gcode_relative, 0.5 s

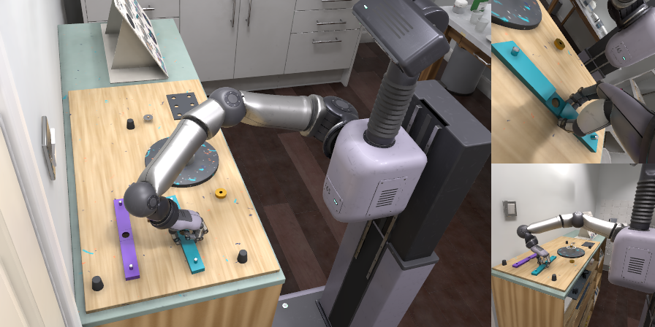R 469 -17 25, 0 0 -100, -100 -9 0, 24, tips 12 20 104, 20 57 105, 5 58 105, -8 34 51. Base. Camera 620 656 898, -28 -69 -67, -95 30 9

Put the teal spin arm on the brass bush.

G91 G1 X-0.6 Y-8.9 Z19.8 A0.0 B0.0 C0.0 S9.6
M100 (ring) 0.0 1.0 -3.1
